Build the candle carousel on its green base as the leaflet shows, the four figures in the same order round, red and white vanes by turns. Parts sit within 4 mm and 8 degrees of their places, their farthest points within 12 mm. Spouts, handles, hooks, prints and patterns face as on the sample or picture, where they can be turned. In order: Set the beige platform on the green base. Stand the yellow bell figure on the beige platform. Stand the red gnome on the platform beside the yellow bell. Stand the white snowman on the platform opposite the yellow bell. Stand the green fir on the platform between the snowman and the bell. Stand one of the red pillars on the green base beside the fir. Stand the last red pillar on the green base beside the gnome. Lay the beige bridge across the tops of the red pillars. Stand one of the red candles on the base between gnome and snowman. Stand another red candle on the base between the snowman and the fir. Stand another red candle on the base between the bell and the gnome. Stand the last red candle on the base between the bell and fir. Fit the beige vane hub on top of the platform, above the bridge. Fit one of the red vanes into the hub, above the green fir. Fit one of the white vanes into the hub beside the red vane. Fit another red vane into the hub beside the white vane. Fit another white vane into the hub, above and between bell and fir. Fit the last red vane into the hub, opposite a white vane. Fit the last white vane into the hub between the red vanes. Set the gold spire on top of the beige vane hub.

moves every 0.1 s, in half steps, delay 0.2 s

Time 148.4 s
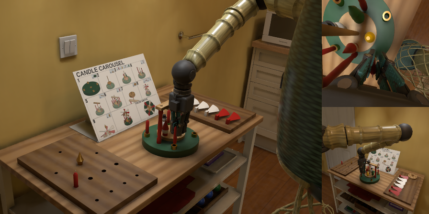C524 R524660560500600502577501436013e601540627

hold
R498500498
hold
hold
hold
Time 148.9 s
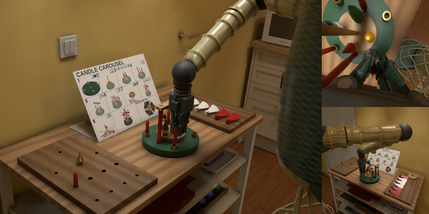C524 R524660560500600502577501436013e601540627

R500504500
R498510500498500500500
R498512500
R500512500
R502510498
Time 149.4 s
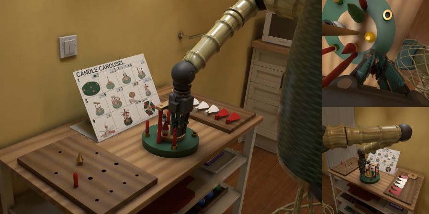C524 R524661560500600501577501436013e601540627

R500508498
R500506498
R500504500500500500500
hold
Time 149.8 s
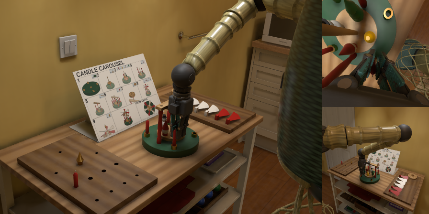C524 R524663560500600501577501436013e600541626

hold
R500510500
R500518500
R500522498
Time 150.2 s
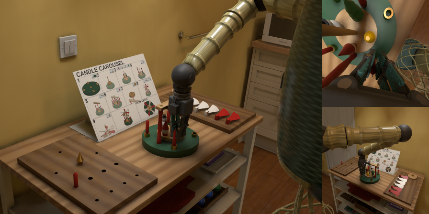C524 R524663560500600501577501436013e600541627

R500522500
R500518500
R502516500
R500510500
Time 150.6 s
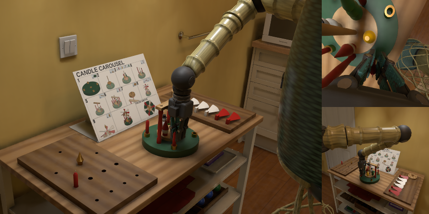C524 R524666560499600501577501436013e599542626

R500502500
hold
hold
R502502500500500500513
